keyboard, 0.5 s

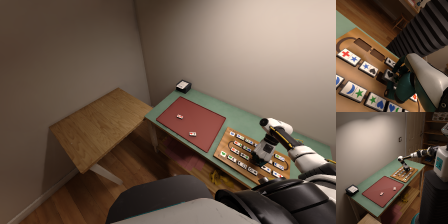R 520 688 226, 0 100 0, -61 0 -79, 13, tips 18 27 107, 18 65 108, 6 45 63, -10 43 56, -22 41 51. Base. Camera 744, -1 75 66, 100 1 0

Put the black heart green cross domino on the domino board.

> a1 w2 x13 B 1 0 0.0
